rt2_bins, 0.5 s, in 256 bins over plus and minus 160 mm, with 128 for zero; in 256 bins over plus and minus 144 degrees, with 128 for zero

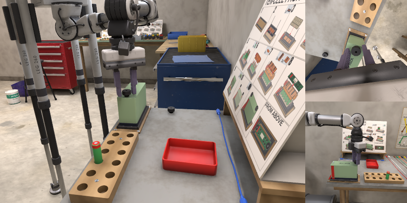R 762 -56 125, 0 0 -100, -30 -95 0, 33. Camera 1273 -373 327, -72 59 -37, 64 77 -3

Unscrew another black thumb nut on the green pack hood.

0 128 128 128 128 128 72 178
